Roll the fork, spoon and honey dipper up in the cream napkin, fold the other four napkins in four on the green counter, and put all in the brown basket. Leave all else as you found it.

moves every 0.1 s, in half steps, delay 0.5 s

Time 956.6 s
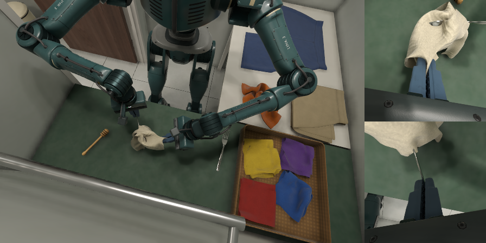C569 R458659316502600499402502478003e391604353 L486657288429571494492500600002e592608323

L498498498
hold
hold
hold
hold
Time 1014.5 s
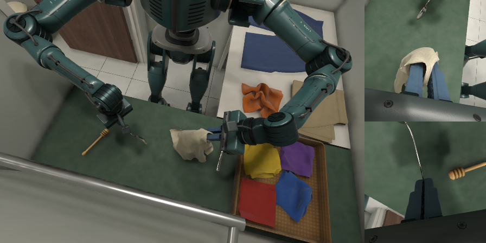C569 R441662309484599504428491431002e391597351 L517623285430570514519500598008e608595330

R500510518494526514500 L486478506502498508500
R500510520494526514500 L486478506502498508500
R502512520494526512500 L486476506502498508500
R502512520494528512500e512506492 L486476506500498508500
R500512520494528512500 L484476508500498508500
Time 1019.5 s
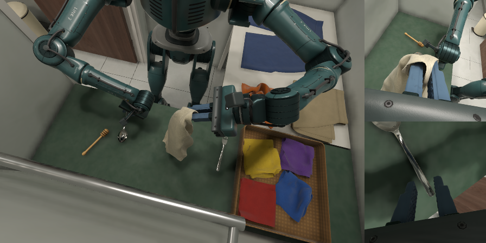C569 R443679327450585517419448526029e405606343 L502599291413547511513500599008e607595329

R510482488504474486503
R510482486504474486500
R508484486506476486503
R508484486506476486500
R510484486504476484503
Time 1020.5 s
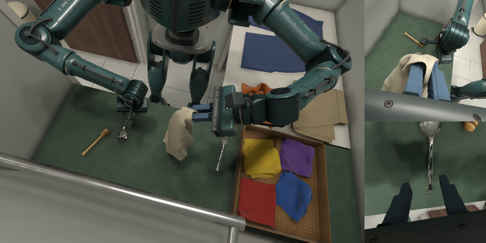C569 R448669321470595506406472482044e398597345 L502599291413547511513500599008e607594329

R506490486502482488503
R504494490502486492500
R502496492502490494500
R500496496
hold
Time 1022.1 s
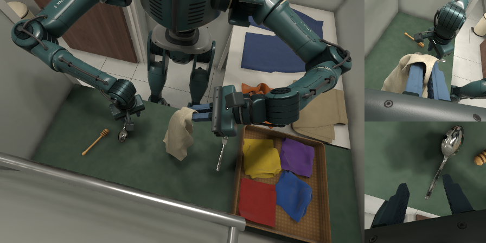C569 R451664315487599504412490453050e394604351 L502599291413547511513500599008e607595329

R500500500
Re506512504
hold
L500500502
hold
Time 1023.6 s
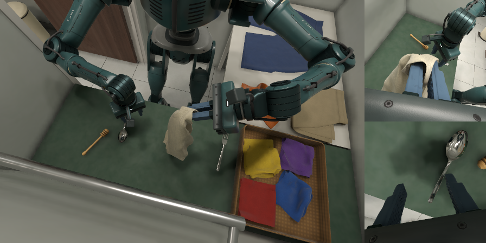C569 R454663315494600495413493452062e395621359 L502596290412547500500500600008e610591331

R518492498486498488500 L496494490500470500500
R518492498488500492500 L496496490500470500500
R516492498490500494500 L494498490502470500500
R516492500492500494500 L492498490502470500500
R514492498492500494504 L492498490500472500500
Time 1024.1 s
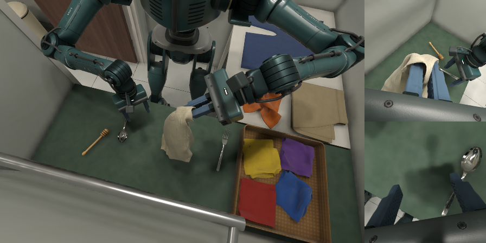C569 R461659315513596476414499449071e391623366 L500591287415547475472500596008e612585332

R516494498492500494500 L494498490500470500500
R516494498492500494500 L494498490500470500500e472490478
R514494498492500496500 L494498490500470500500e472486478
R512494498490500496500 L494498490500470500500
R512494498490500494500 L492500492500470500490
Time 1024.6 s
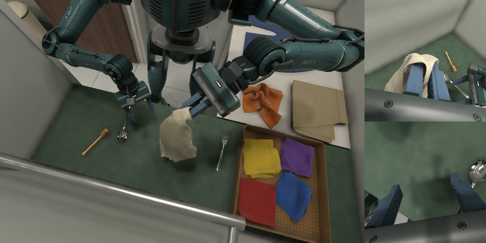C569 R465657315520592467414500449071e390624368 L498590284425547453446500584006e609582330

R512494498492500494503 L492498492500470500500
R512494496492500494500 L492498492500470498500
R512496496492498496500 L492498492500470498500
R508498496492500496500 L492500494500472500500
R506498498494500496500 L494500496498478500500
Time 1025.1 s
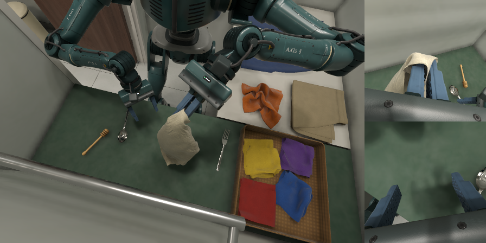C569 R469656314524588459414500449075e391626369 L496590282442547434425500566005e601580323

R504498498494500496500 L496500496498484500500
R504498498 L498500498500488500500
L498500498
L500500500500498500500
hold
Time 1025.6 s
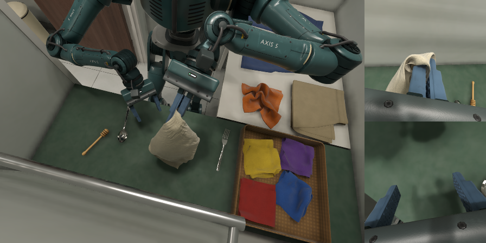C569 R472654313528583452414500449078e391628370 L494590280461547421410500544002e588577317

L500500500
hold
hold
hold
hold
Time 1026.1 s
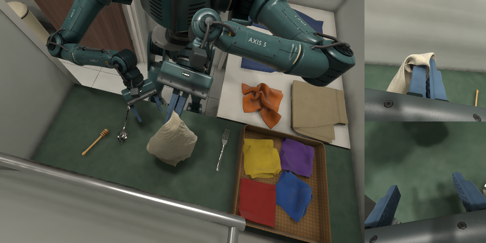C569 R473654313529582451414500449078e391628371 L494589279467547418407500537002e585577315

hold
hold
hold
hold
hold
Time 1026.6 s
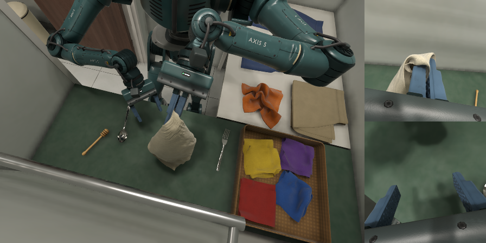C569 R473654313529582451414500449078e391628371 L494589279467547418407500537002e585577315

hold
hold
hold
hold
hold
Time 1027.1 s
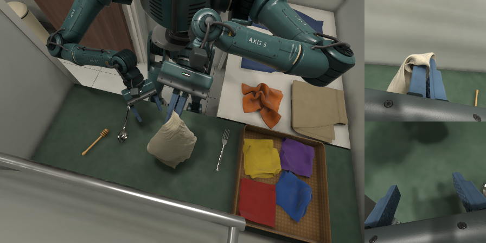C569 R473654313529582451414500449078e391628371 L494589279467547418407500537002e585577315

hold
hold
hold
hold
hold
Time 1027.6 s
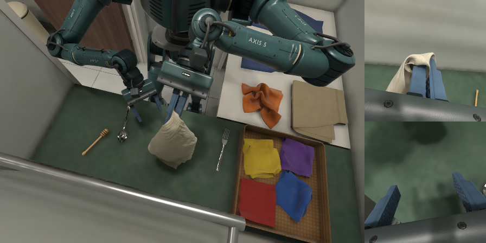C569 R473654313529582451414500449078e391628371 L494589279467547418407500537002e585577315

hold
hold
hold
hold
hold
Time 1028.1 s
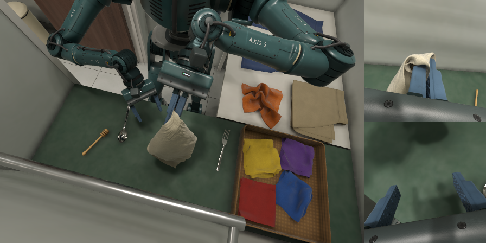C569 R473654313529582451414500449078e391628371 L494589279467547418407500537002e585577315

hold
hold
R506496494494502496505 L500504498
R510488486488502494510 L502508494
R516482476482504490500 L502512490
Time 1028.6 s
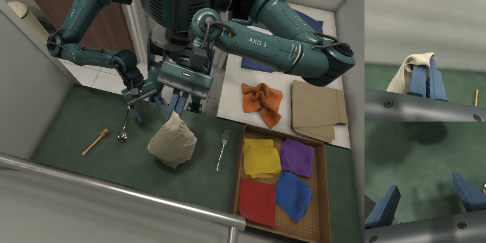C569 R473654313529582451414500449078e391628371 L494589279467547418407500537002e585577315

R518476470476506488506 L502514486
R520474468474508486500 L504516486
R520474470474508486504 L504516486
R518476472476506486500e512512508 L502514488
R516480476478506488500 L502512490
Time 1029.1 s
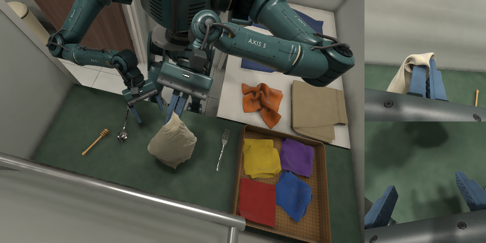C569 R474652311531578446413500450088e392629371 L494591279467547418407500537002e586578315

R512486482484504492500 L500510492
R508490488490502494500 L500506494
R504494492494502496500 L500502498
R500498498498502500503
hold
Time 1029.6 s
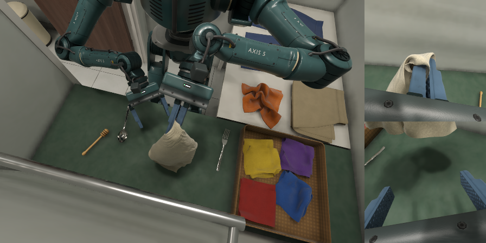C569 R479646303536559428410500456098e395634373 L494594275467547418407500537002e587580316

hold
hold
hold
hold
hold
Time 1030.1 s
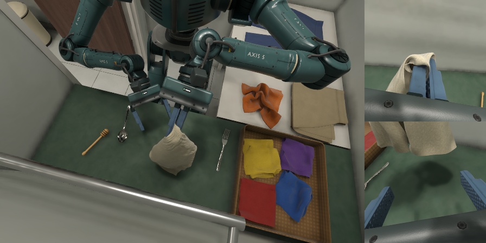C569 R481644300536553423409500458101e396635374 L495596274467547418407500537002e587581316

hold
hold
hold
R504498496498504500494
R508496492496512498485
R512494490494518498500
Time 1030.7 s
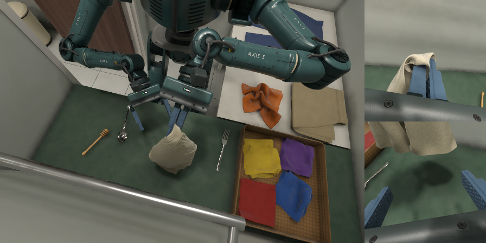C569 R481644301536553423409500458101e396635374 L495596274467547418407500537002e587581316

R514490488492524498491
R516488486492526498500
R516490486492526500491
R516488486492526500500
R514488488492526498491e558516479
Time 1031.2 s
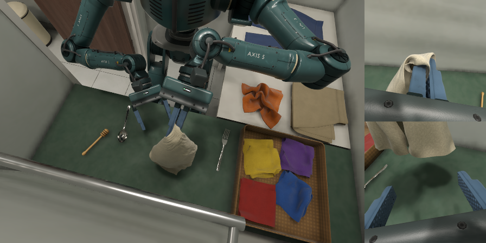C569 R482644299531551420407500463086e401639373 L495596274467547418407500537002e587581316

R514488488492526498500e556512481
R514490488492526498493e558510483
R514490490494524498500
R512492492494520498497
R510492492494516500500
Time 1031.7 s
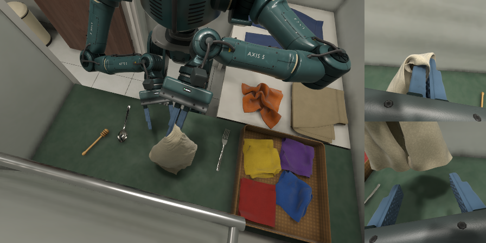C569 R486640296512544411401499487065e417645368 L495596274467547418407500537002e587581316

R506496496496510500500
R502498498
R500500500500502500500
hold
hold
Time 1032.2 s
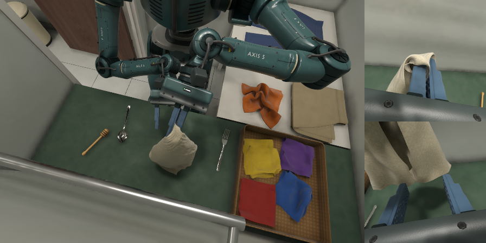C569 R489638293492539408400500508051e430648365 L495596274467547418407500537002e587581316

hold
R500500498500494500500
R500500498502486500497
R500500496502478500500
R500498496502474500500
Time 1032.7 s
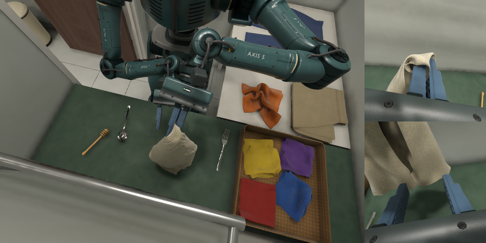C569 R490637292489537408401500512051e431648364 L495596274467547418407500537002e587581316

R500498498502472502500
R502500498502470502500e446480501
R502500498502470500500
R500500498502470500497
R500498498502470500500
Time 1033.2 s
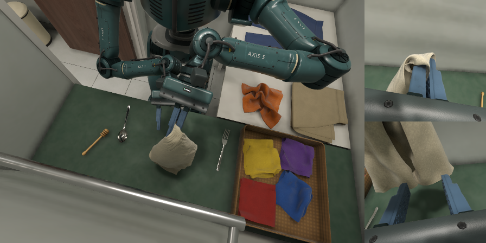C569 R490638292500538408400500500048e425646365 L495596274467547418407500537002e587581316

R502500498502472502500
R500500500502472502500
R500500500504470500497
R500500500504470500500
R500500500502472502500
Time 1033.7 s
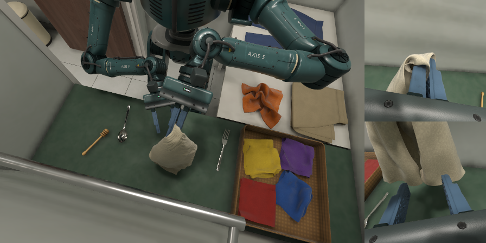C569 R490637291525540412404499473045e411641366 L495596274467547418407500537002e587581316

R500500500502474502500
R500498500502478500500
R498500500502484500500
R500500502500488500500
R500500500
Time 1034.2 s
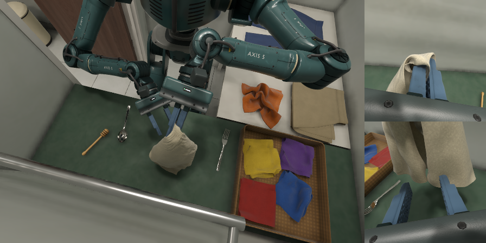C569 R490637291547543423415500448042e399632366 L495596274467547418407500537002e587581316

R500500500500498500500
R500500500
hold
hold
R504502496
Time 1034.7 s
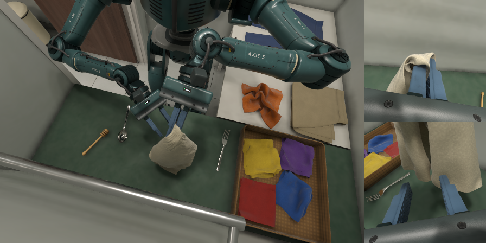C569 R490637291559544432425500434042e394626365 L495596274467547418407500537002e587581316

R510506494
R518510490
R522512488
R522512484
R520512484e520502482
R520512482
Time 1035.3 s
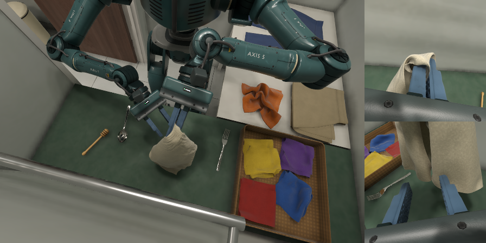C569 R491637291559544432425500434042e395626364 L495596274467547418407500537002e587581316

R518512480
R516512482
R512510484
R510508488
R506506492
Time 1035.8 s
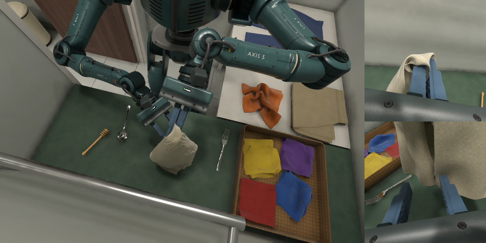C569 R496641287559544432425500434042e400628360 L495596274467547418407500537002e587581316

R502502496
hold
hold
R500500500
hold
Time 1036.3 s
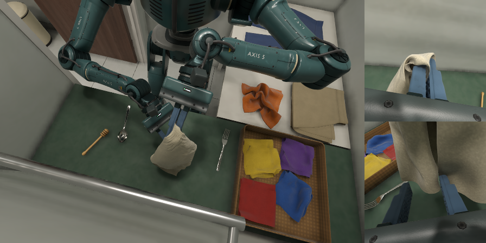C569 R500643283559544432425500434042e404629358 L495596274467547418407500537002e587581316

hold
R500500500500502500489
hold
hold
hold
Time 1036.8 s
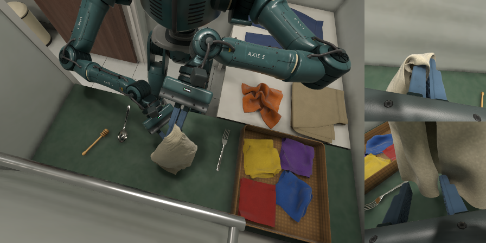C569 R500643282559544432425500434042e404629358 L495596274467547418407500537002e587581316

hold
hold
hold
hold
hold
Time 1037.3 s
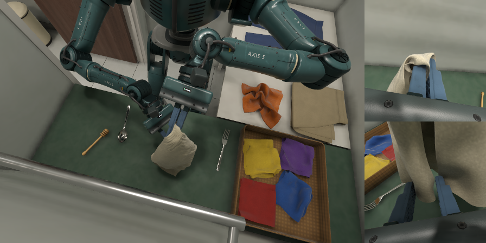C569 R500643282559544432424500435031e405630358 L495596274467547418407500537002e587581316

hold
hold
hold
hold
hold
hold
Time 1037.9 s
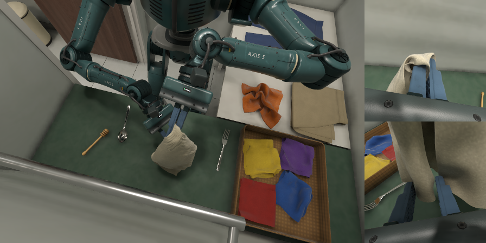C569 R500643282559544432424500435031e405630358 L495596274467547418407500537002e587581316

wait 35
R500500500500500500490
hold
hold
hold
hold
hold
hold
hold
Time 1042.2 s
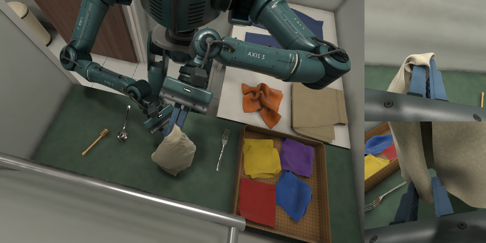C569 R500643282559544432424500435021e405630358 L495596274467547418407500537002e587581316

hold
hold
hold
hold
hold
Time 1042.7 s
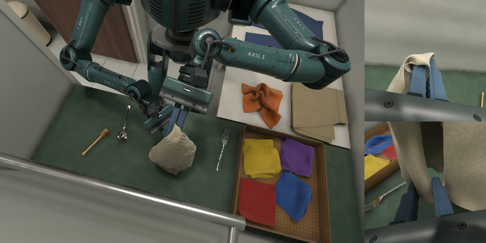C569 R500643282559544432424500435021e405630358 L495596274467547418407500537002e587581316

hold
hold
hold
hold
hold
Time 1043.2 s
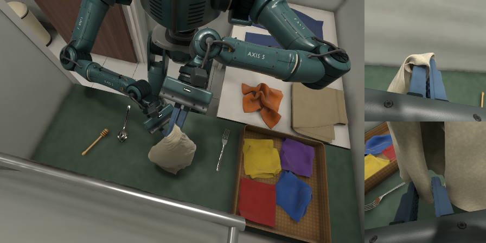C569 R500643282559544432424500435021e405630358 L495596274467547418407500537002e587581316

hold
hold
hold
hold
hold
hold
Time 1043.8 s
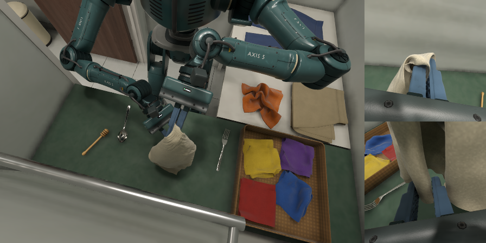C569 R500643282559544432424500435021e405630358 L495596274467547418407500537002e587581316

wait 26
R500500500500500500490
R500500500500500500490
R500500500500500500490
R500500500500500500494
R500500500500500500494
R500500500500500500495
hold
hold
hold
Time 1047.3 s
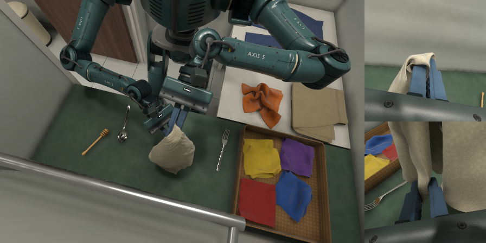C569 R500643282559544432424500435012e405630358 L495596274467547418407500537002e587581316

hold
hold
hold
hold
hold
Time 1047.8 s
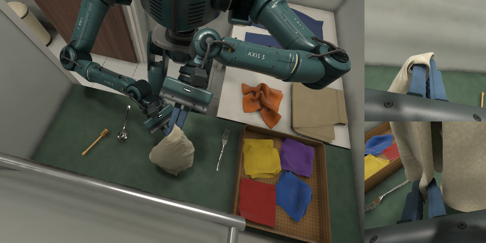C569 R500643282559544432424500435009e405630358 L495596274467547418407500537002e587581316

hold
hold
hold
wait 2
R488500506502504500500 L504502500500502500500
R474500512502510502500 L506504500
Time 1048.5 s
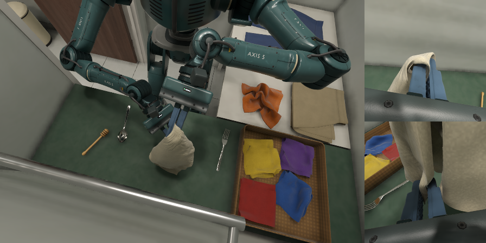C569 R500643282559544432424500435009e405630358 L495596274467547418407500537002e587581316

R462500518502518502500 L510504500500504500500
R452500522502524502500 L512506500500504500500
R446500522504526502500 L514508500500504500500
R446498521504526502500 L514508498500504498500
R448496516502522502500 L512508498500506498500
R448496512502520502500 L512506498
R448490510504520502500e478492516 L514506498500504498500
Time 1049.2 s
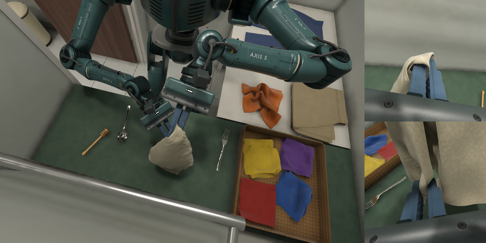C569 R494643285551545427418500442009e402633363 L496597274465547419408500539002e590582317

R448482512506520500500 L516504496500504498500
R446474511506518502500 L518504496500502498500
R446470509504518502500 L520504494500502498500
R450468506504518502500 L520502492500502498500
R450466506506520502500 L518502492498502496500
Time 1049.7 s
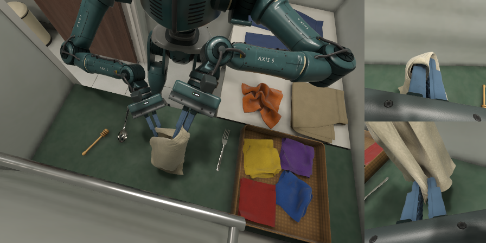C569 R480641290535547419408500460009e398634369 L499600274461548421410500544002e595584320

R460458502502518500500 L512506498500502496500
R462462500502516500500 L512508496
R464460496502516500500 L514506492
R464458494502516502490e500490488 L514506492e510496506
R462452492502516502500e496472476 L516508492
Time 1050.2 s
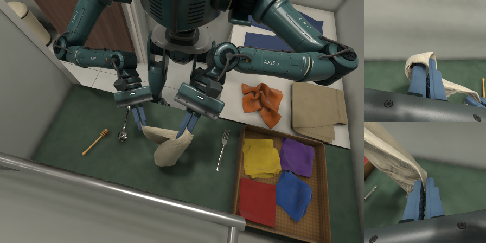C569 R468631292522549416403500475004e394630369 L501603274458550424412499548002e599585322

R462452490502518502500e492470472 L520508490
R460456488502518500500e498474476 L522508488
R462458488500518500500e502478480 L524508488
R464464490498518500500e502480484 L526508488
R468472492498516500500 L528510488
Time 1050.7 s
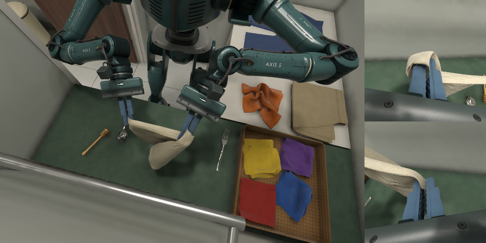C569 R462619291513550414401500485004e394625364 L501605275455550426414498551002e600586323

R470482494
L530508486500492492500
L530508486
R472492498
hold
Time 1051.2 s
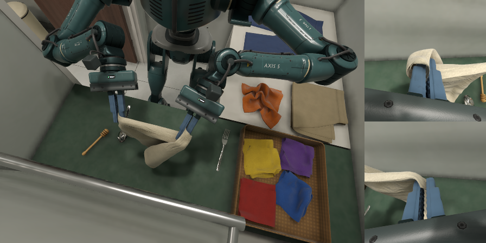C569 R458609289507551414400500492006e395620358 L500606275454549426415497552002e600587323

hold
hold
hold
hold
hold
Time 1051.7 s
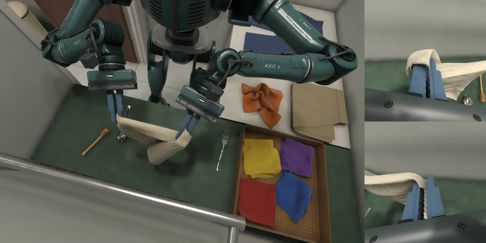C569 R458608289507551414400500492006e395620358 L500606275453548426415497552002e600587323

hold
hold
hold
hold
hold
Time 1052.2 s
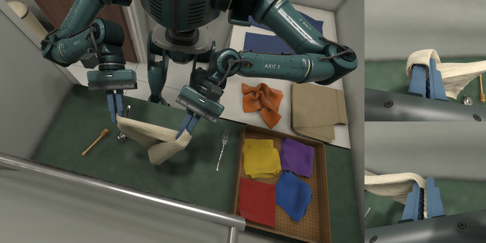C569 R458608289507551414400500492006e395620358 L500606275453548426415497552002e600587323

hold
hold
hold
R474492496
R478490496 L526508488
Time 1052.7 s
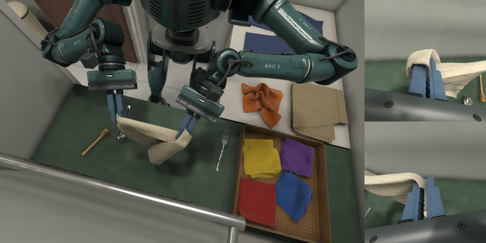C569 R458608289507551414400500492006e395620358 L500606275453548426415497552002e600587323

R484488494 L524508488
R488488492 L520506490
R490488492 L516506490
R492488494 L514504492
R492490496 L512504494
R492492496
hold
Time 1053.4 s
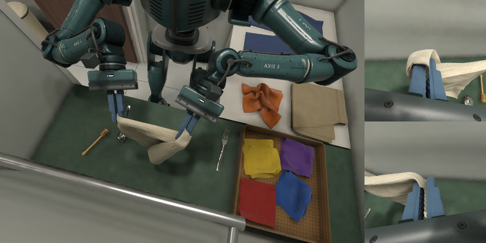C569 R459608288505551414400500494006e397619356 L500606275454549426414498551002e600587323

R490494498
hold
hold
hold
hold
